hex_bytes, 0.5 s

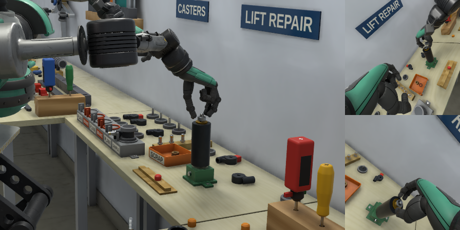R 83 341 1466, 7 100 1, 90 -7 44, 27, tips 15 26 125, 24 68 125, 6 68 126, -10 42 59, -22 40 54. L -106 242 1662, 4 99 -10, -99 5 9, 22, tips 17 -21 107, 17 -72 107, 6 -43 74, -10 -40 66, -21 -39 59. Camera 535, 0 23 97, 100 -2 0

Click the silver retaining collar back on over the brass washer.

7F980C7C882B811802B6C8008008008008008008008008008017EE8327FC7F1836800800800800800800C5C800800800800800800800800800800800800800800800
